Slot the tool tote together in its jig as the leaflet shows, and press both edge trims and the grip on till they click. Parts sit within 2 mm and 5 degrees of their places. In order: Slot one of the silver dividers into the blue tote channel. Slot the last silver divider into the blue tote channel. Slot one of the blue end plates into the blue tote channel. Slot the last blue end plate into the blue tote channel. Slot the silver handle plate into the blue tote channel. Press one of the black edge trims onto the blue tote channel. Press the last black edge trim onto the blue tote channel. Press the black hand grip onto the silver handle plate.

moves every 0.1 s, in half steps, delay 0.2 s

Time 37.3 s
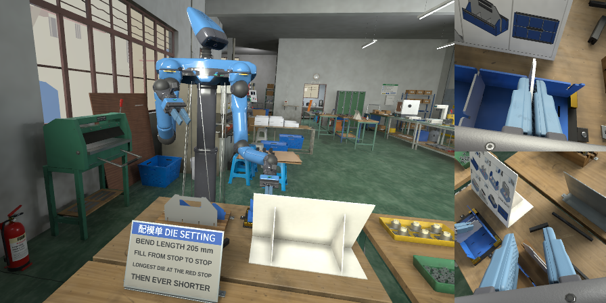C513 R455533528556564447431500428032e417561604 L553624537487565425402501517007e525583652

L500532500
L499532502
L499526502
L499522502
L500520500
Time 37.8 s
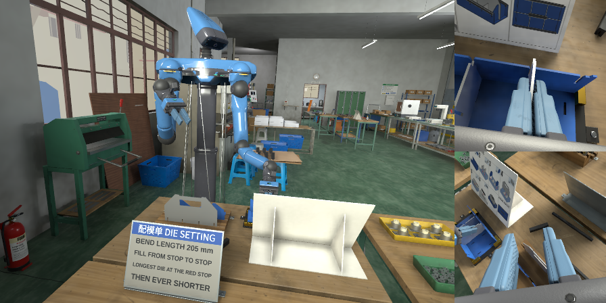C513 R455533528556564447431500428032e417561604 L553633537487565425402501518007e526583652

L500522500
L500518500
L499514502
L499512502
L500510500
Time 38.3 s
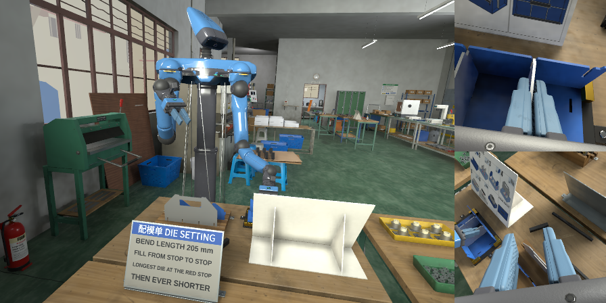C513 R455533528556564447431500428032e417561604 L553639537487565425402501517007e526582651

hold
L499504502
hold
hold
L499502502500500500516
L499500502
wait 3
